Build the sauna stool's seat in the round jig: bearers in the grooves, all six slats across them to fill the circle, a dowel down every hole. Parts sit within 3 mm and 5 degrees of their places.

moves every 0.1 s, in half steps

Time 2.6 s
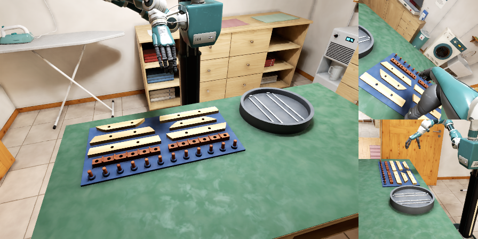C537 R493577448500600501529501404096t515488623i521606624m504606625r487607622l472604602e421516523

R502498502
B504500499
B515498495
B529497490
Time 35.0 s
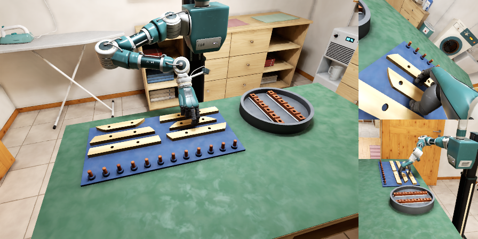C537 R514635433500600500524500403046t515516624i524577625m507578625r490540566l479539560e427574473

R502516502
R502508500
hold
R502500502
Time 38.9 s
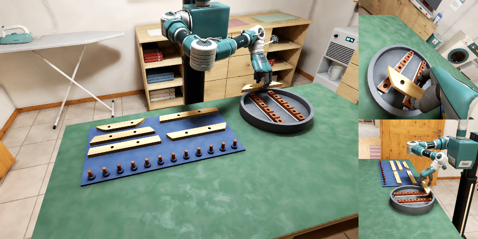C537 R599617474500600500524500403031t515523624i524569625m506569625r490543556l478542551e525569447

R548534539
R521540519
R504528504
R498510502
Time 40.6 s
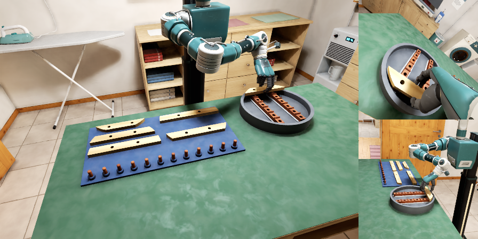C537 R604625477501600501523501403031t515523624i524569625m506569625r490543556l478542551e532574451

R500516500
R498512502
R500508502
hold
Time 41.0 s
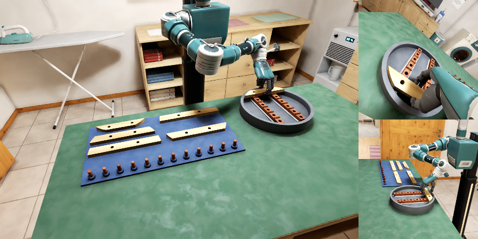C537 R604628477501600501523501403031t515523624i524569625m506569625r490543556l478542551e531575451

hold
hold
R500500502t501509498i499495499m500496499
R498502504t501500500i500499500m500499500
Rt500499500i500501500m500501500
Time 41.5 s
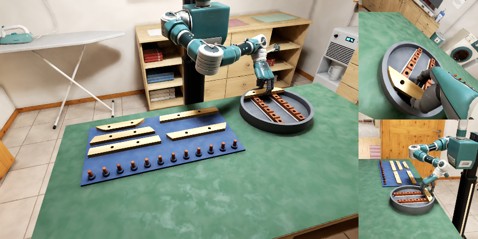C537 R604628477501600501523501403033t515521624i524569626m506570625r490543556l478542551e532575451

R500500502t500499500i500502500m500502500
R500496502t500499500i500503500m500503500
R500488502t500498500i500503500m500503500
R498466502t500495500i500506500m500505500r500500503l501498502
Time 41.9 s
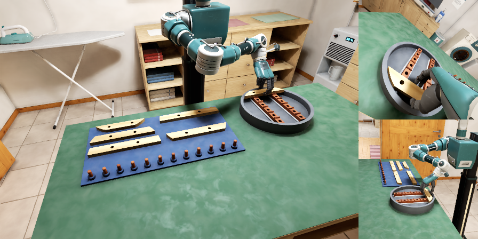C537 R604627477501600501523501403038t515520624i524573626m506573625r490543556l478542551e532575451

R494446496t500496500r500499504l501497503e494470492
R469444476m500503500r500498507l500498505e463464476
R441458453e426466462
R416478435m500501500r500500504l500500502e398454456
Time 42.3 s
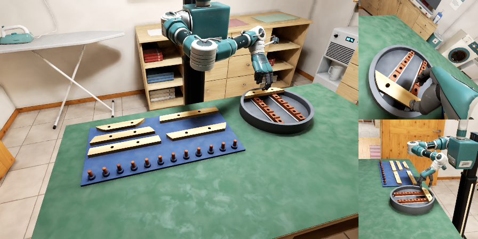C537 R596617471501600501523501403046t515517624i524577626m507577625r490540563l478539556e525569447

R408490427r500500502l501500502e386456461
R406498425r500500502e374474469
R406500427e371492481
R408500427r500500502l500500502e370492491
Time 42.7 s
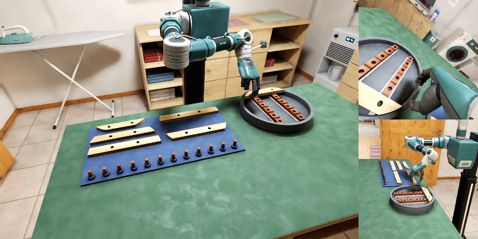C537 R577616455501600501523501403046t515516624i524577626m507577625r490541565l479539558e501563441

R408500427e370490501
R406500427e367488510
R406498428e368502523
R404498432e372508531
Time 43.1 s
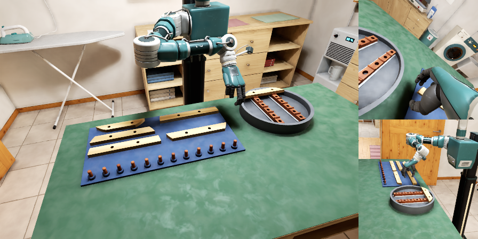C537 R558616440501600501523501403046t515516624i524577626m507577625r490541566l479539559e474562442

R401498436e377502541
R397502442e377502551
R395494446e386494560
R393500452e388494568
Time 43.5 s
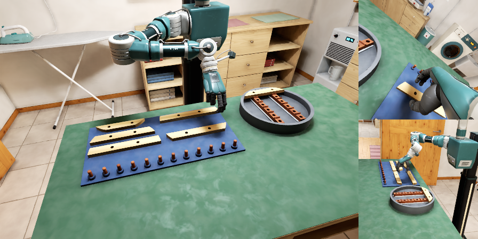C537 R539616429501600501523501403046t515516624i524577626m507577625r490541566l479539559e450562452

R390500456e398496574
R388498462498500500500e405494581
R386500467
R385500473
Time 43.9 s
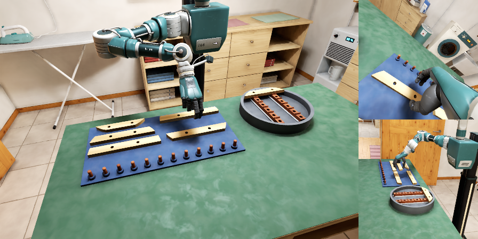C537 R513617420501600501523501403046t515516624i524577626m507577625r490541566l479539559e430561468

R383498477
R383498483
R382498489500500502500
R382500495
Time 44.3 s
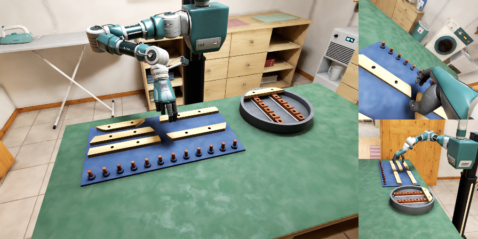C537 R489617417500600501524501403046t515516624i524577626m507577625r490541566l479539559e417561487

R382498497
R380498497498500500500
R380498499
R380500499
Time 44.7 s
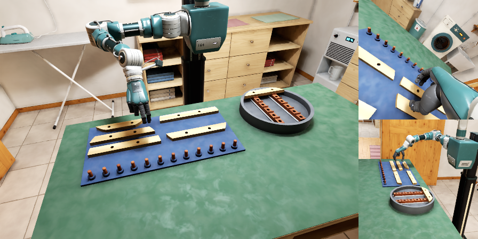C537 R465617416500600500524500403046t515516624i524577626m507577625r490541566l479539559e410560505

R384502499
R394514498
R408532501
R436552500
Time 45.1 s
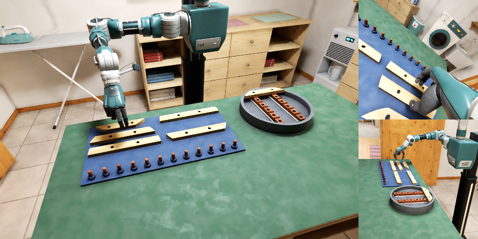C537 R444621416501600501524500403046t515516624i524577626m507577625r490541566l479539559e409559515

R464566500
R488566501
R498554502
R502528502
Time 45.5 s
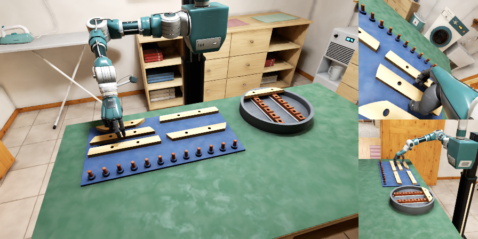C537 R441632416501600501524501403046t515516624i524577626m507577625r490541566l479539559e409559513

R504510502
hold
hold
R502498502
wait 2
R502496502
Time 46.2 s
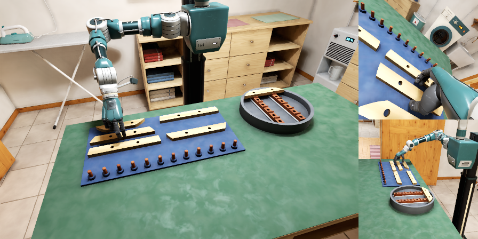C537 R441634416500600501524500403046t515516624i524577626m507577625r490541566l479539559e409559513

hold
hold
hold
R504508502500500502500
R506516502
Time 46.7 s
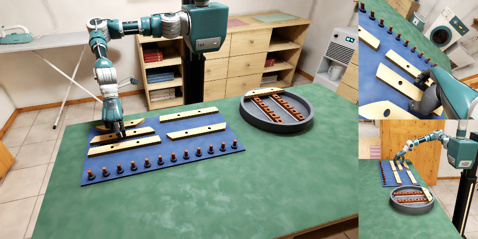C537 R441634415500600500524500403046t515516624i524577626m507577625r490541566l479539559e409559513

R506520502
R502516502
hold
hold
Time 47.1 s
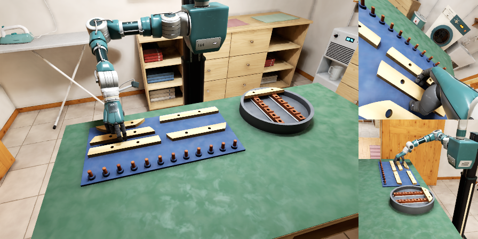C537 R441637416500600501524501403046t515516624i524577626m507577625r490541566l479539559e409559511

hold
R502500502t500503500i500497500m500497500
Rt500505500i500494500m500495500
R502502502t500505500
Rt500505500i500494500m500495500
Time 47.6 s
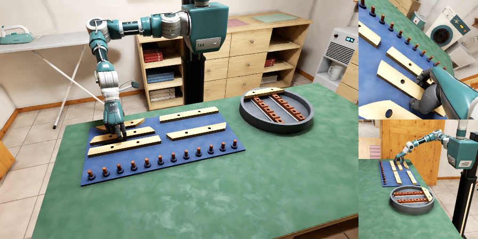C537 R441638415500600501524501403037t515521624i524572626m507573625r490541566l479539559e409559511

Rt500504500i500494500m500495500
Rt500504500i500499500m500495500
Rt500503499i499497499m500499499
Rt501510498i499495499m500497499r500500498l500501499
Rt501516496i499491498m499494498r500500497l501500497
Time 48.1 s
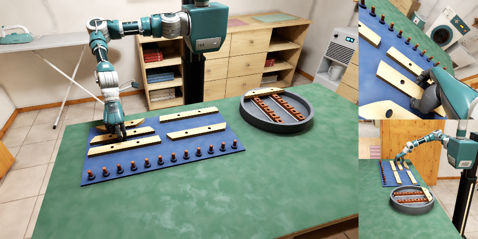C537 R441638415500600501524501403032t515523624i524570626m507570625r490541565l479539559e409559511

R502484502t501517496i499491498m499493498
R502458502t501518496i499490498m499492498r500500497l501501497
R508428502m500492497r500500497l501500498
R518410505l500500498
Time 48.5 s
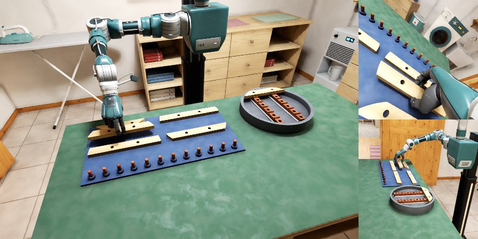C537 R442628415500600500524500403031t515523624i524569626m506570625r490541562l479540555e409558513

R541414510502500500500r500500497l500500498
R571432514504500500500
R599460520506500502500r500500497l500501498
R615482521506500502500
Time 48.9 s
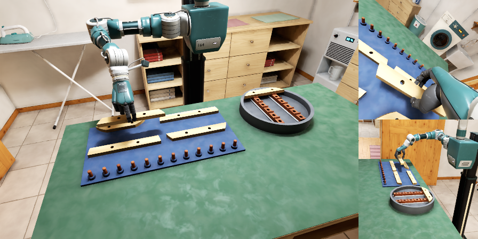C537 R454617418499600502523502403031t515523624i524569626m506569625r491541559l479540553e409558512

R621496523506500500500
R623500521506498500500r499501498l500501499
R621500523506498500500
R621498523506500500500
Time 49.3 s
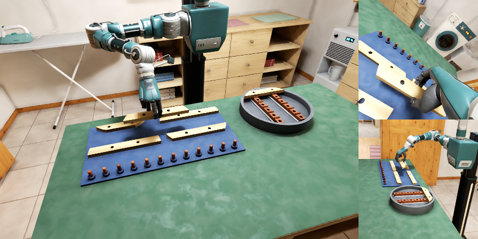C537 R481616422498600507524507403031t515523624i524569626m506569625r490541557l478541552e412560499

R621498525506500500500e535510410
R623498527506500502500r500502499l500501499e546510404
R621498527504500502500e554506403
R620500531506500502500
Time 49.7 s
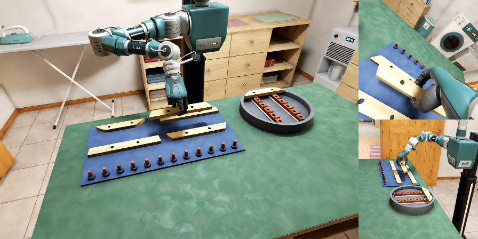C537 R505616427497599510523511403031t515523624i524569626m506569625r490543556l478542551e421562480

R618498531506500500500
R618498533506498500500
R618500535506500500500
R618500539506500502500e605506416
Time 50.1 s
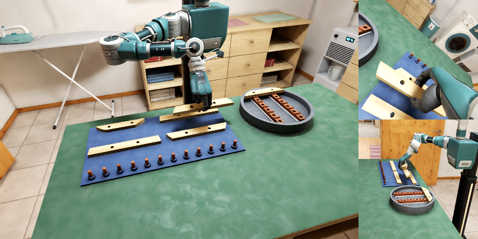C537 R529617434497599515523515404031t515523624i524569626m506569625r490543556l478542551e439565460

R618498541e613502424
R616498541504500500500e614502436
R614500543506500500500e619506447
R614500545506500500500e623508457
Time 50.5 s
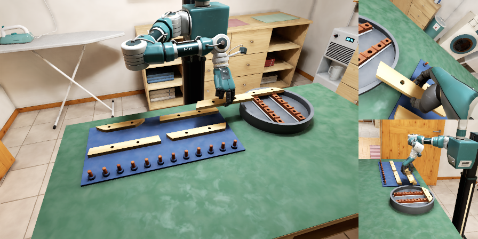C537 R552617442496598518523519405031t515523624i524569626m506569625r490543556l478542551e462565446

R614498547506498502500e624506465
R613498549e624504475
R613500551504500500500e623504485
R613498551506500500500
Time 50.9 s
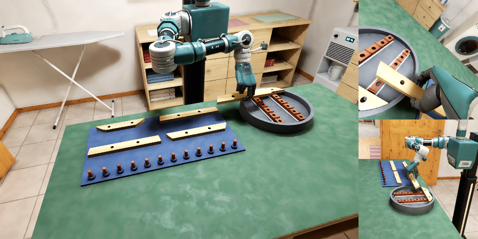C537 R575616451495598521523522405031t515523624i524569626m506569625r490543556l478542551e488566441

R611498550506500500500
R611500548506500500500
R611502550504500500500
R609504550504500500500e615486529
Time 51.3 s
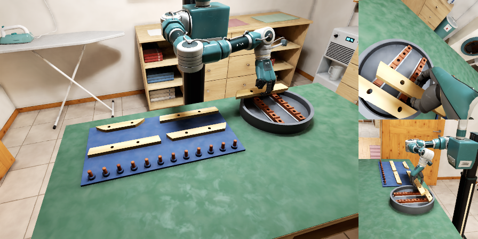C537 R597617461494597525523526406031t515523624i524569626m506569625r490543556l478542551e513568443

R590514541504500500500e589488527
R555530523e551504519
R522536509
hold
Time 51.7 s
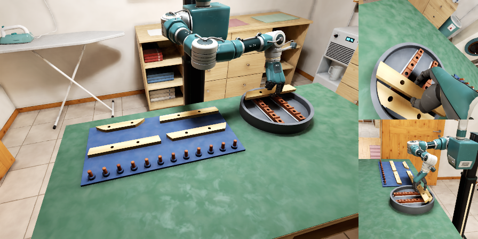C537 R607622465493596527523528407031t515523624i524569626m506569625r490543556l478542551e526568447

R498504502
hold
hold
R500500502t503518496i499490497m500493498
hold
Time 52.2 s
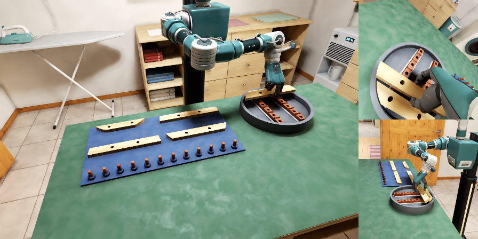C537 R607622465494596527523528407031t515523624i524569626m506569625r490543556l478542551e526568447

hold
R498502502
hold
hold
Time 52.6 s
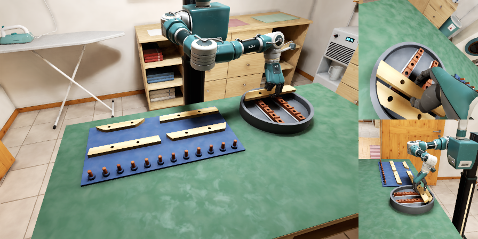C537 R607623465494596527523528407031t516523624i524569625m507570625r490543556l478542551e526568447

R500498502
hold
R500500502
R500506502502500502500
R498514502
R498518502
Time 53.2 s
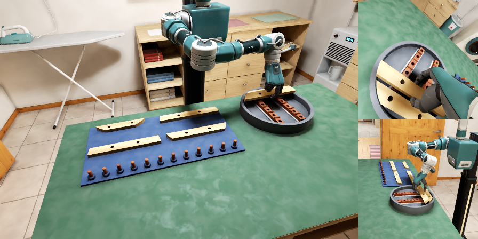C537 R607624466493596528523529407031t516523624i524569625m507570625r490543556l478542551e526569447

R498516500500502500500
R500512502
R500508502
hold
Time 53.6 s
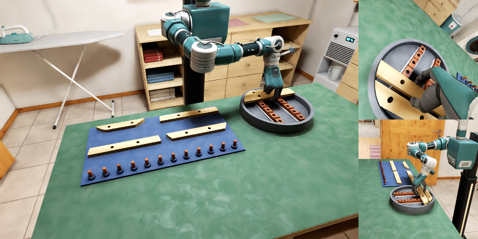C537 R607627465493596528522529407031t516523624i524569625m507570625r490543556l478542551e526571447

hold
hold
R500502500t501509498i499495499m500496499
Rt500501500i500499500m500499500
Rt500499500i500501500m500501500
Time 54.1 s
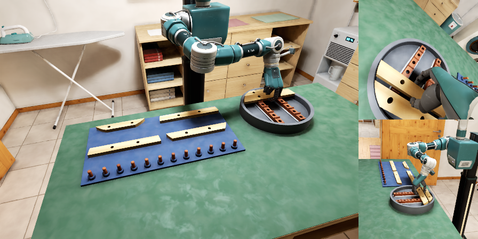C537 R607627465493596528522529407033t516522625i524570626m507570625r490543556l478542551e526571447

R500498502t500499500i500502500m500502500
R500496502t500499500i500502500m500503500
R500488502500498500500t500498500i500503500m500503500
R500468502t500492500i500508500m500508500r500499504l500498503
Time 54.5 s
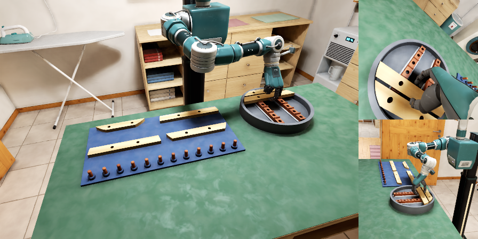C537 R607626465493596528522529407037t516521625i524572626m507573625r490543556l478542551e526571447

R492450500t500490500i500510500m500509500l500499503
R465448488498500500500r500498507l501498506
R431460474496500500500t500497500r500500504l501499503e433472474
R404480462496500500500r500501503
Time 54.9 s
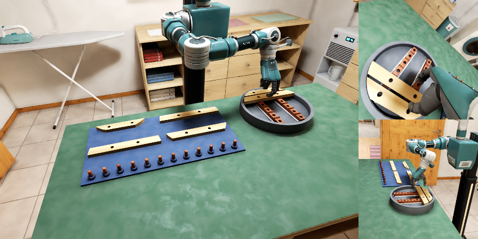C537 R598617462493596526523527407055t515511625i524582626m507582625r490541563l479540556e519566445

R394492460494500500500m499501500r500500502l500500502
R392500460494500500500
R392500460494500500500
R392500458496500500500r500499501l500500502e378494497
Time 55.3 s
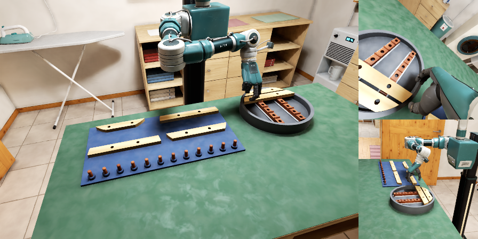C537 R579617454494597523523524406056t515512625i524582626m506582625r490541564l478540558e496565440

R394498458494500500500r500499501e376492505
R394498458494500500500r500499501e377492515
R394500460494500500500r500500501l501499501e378498525
R394500460494500500500r500500501e376498535
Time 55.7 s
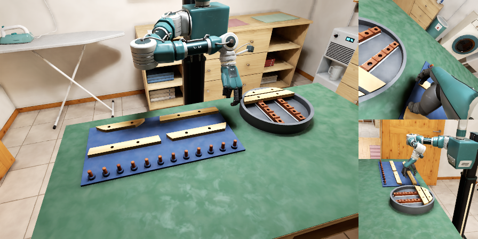C537 R557616445495598519523520405056t515512625i524582626m506582625r490540565l478539560e471564443

R394500460496500500500e377498545
R394500458496500500500e385498553
R394500458494500500500e388494562
R394498460494500500500
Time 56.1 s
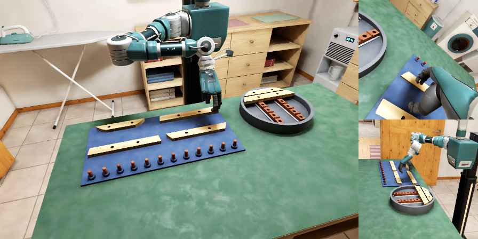C537 R535617436496599516524516404056t515512625i524582626m506582625r490540566l479539560e448563454

R394496460494500498500
R396498458494500498500
R394500458494500500500
R394500458494500500500
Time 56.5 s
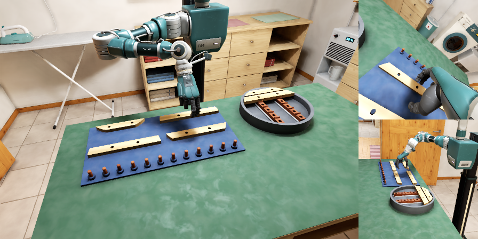C537 R511617426497599512524512404056t515512625i524582626m506582625r490540566l479539560e429563469

R394500460494502500500e437490583
R394498460494502498500
R394498458494500500500
R394500458494500500500
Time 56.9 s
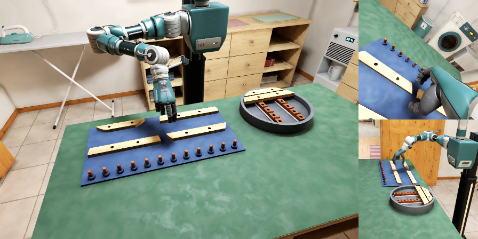C537 R489617417498600508524508403056t515512625i524582626m506582625r490540566l479539560e418561485

R394498458494500500500
R394496460492500498500
R394498460492500498500
R394500460494500500500
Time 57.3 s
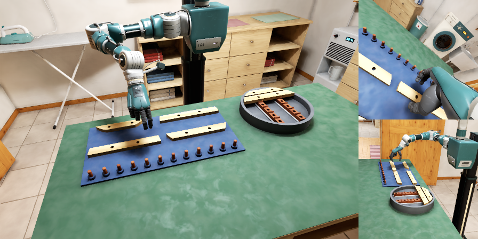C537 R467617408499600504524504403056t515512625i524582626m506582625r490540566l479539560e413560496

R396502458494500500500
R406514463494500500500
R420534469494502500500
R447554481
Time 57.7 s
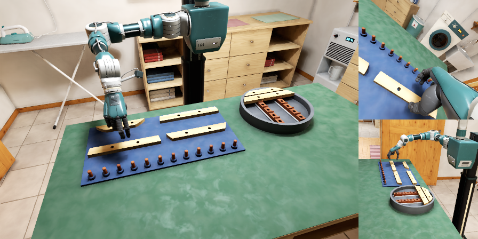C537 R450620401500600501524501403056t515512625i524582626m506582625r490540566l479539560e412560500

R473564490
R492562498
R500550502498500500500
R502528504
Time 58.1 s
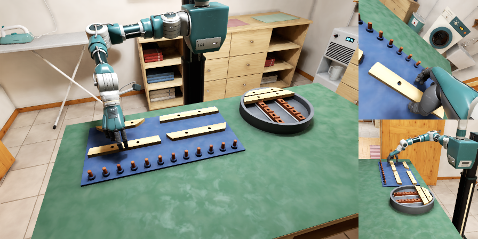C537 R446633400500600500524500403056t515512625i524582626m506582625r490540566l479539560e413561498

hold
R502498502
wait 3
R504498502
R506496502
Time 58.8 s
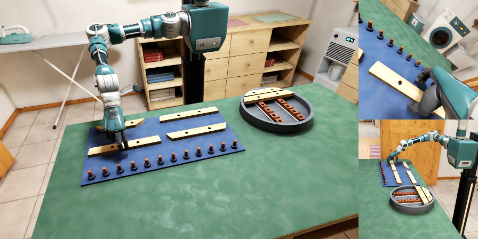C537 R446634400500600500524500403056t515512625i524582626m506582625r490540566l479539560e413562498

hold
hold
hold
R502508502t500502500i500497500m500497500
R502516500502500502500t500505500i500495500m500495500
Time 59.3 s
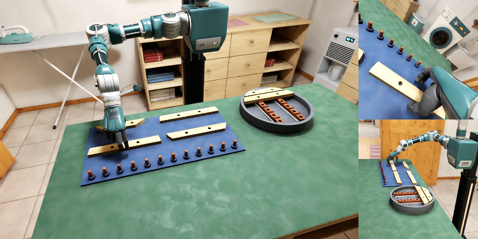C537 R447634400500600500524500403055t515512625i524581626m506582625r490540566l479539560e413562497

R502522500
R502518502t499504500i500495500m500495500
R500512504t499504500i500494500m500495500
Rt500504500i500494500m500495500
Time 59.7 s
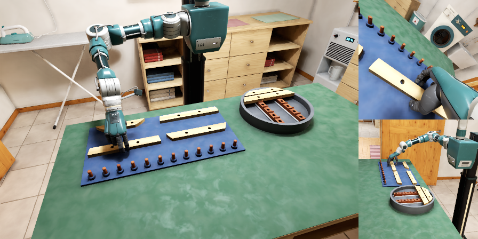C537 R447638399499600501524501403045t515516625i524576626m506576625r490540566l479539560e413562496

Rt500504500i500494500m500495500
Rt500505500i500494500m500495500
Rt500505500i500499500m500495500
Rt500502500m500495500
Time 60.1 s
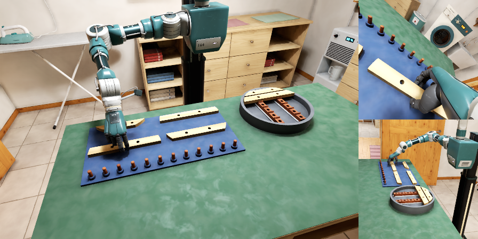C537 R447638399499600501524501403034t515521625i524570626m506570625r490540566l479539560e413562496

Rt500504499i499496499m500499499
R502484502t501511497i499492498m500496498r500500498l500500498
R502460502t501518496i499490498m500493497r500500497
R508430504t502519496i499490498m500492498l501500497
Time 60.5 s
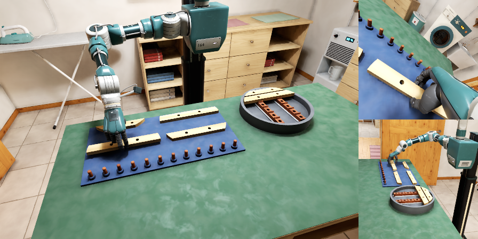C537 R447633399499600501524501403031t515523624i524569625m506569625r490540564l479539558e413562497

R516410509500498500500r500500497l501501497
R539412514502498500500r500500497
R569432524504500500500m500492497r500500497l500500497
R594458531506500500500r500500497l500500498
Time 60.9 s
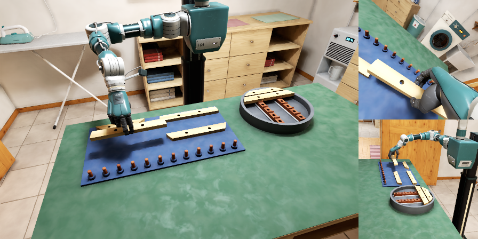C537 R456618403499600502524503403031t515523624i524569626m506569625r490540561l479539555e412560499

R608480536506500502500
R614494539506500502500r500501497l500501498
R616500541506500500500
R616500541506500500500
